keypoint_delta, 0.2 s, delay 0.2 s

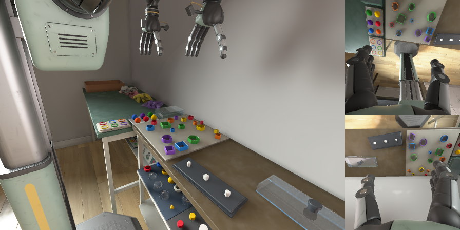R 120 -10 596, 0 100 0, -58 0 82, 126, tips 0 -75 145, 23 74 147, 0 74 147, -23 74 147. L -99 -5 814, 0 100 0, 58 0 -82, 126, tips 0 76 145, 23 -74 147, 0 -74 147, -23 -74 147. Camera 435, 2 36 93, 100 -4 0

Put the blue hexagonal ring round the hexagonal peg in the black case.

R497500509503499503498499499 L493499505502501501496501497
